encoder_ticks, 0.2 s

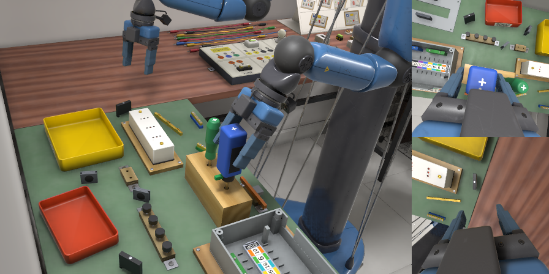R joints 4 11 95 7 -98 -41, 528 -223 131, 13 11 -99, 61 -79 0, 72. L joints 11 -16 126 1 -80 -3, 433 278 173, 50 7 -87, 14 -99 -1, 74. Torso joints 788. Base. Camera 738 907 684, -30 -76 -57, -95 31 8
2096,2168,3128,2125,932,1584,72,2169,1865,3481,2060,1141,2019,74,788,0,0,2048

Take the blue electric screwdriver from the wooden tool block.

2097,2166,3132,2126,931,1584,72,2166,1882,3454,2059,1150,2021,34,788,0,0,2048
